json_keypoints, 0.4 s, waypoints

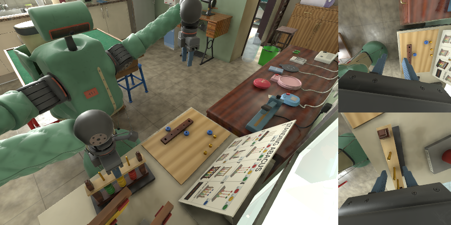R 582 -254 166, 0 0 -100, 95 -32 0, 44. L 527 280 312, 0 0 -100, 86 -51 0, 44. Camera 876 -355 675, -41 58 -70, 81 58 0
{"right": {"points": [581.9, -253.8, 286.5, 551.9, -244.0, 166.4, 612.0, -264.5, 166.5]}, "left": {"points": [526.7, 280.0, 431.9, 554.4, 263.9, 311.9, 499.2, 296.2, 311.9]}}

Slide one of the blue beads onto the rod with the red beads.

{"right": {"points": [578.8, -213.3, 341.5, 548.9, -203.3, 221.4, 609.0, -223.9, 221.5]}, "left": {"points": [527.6, 281.7, 431.8, 554.8, 264.1, 311.9, 499.4, 295.9, 311.7]}}
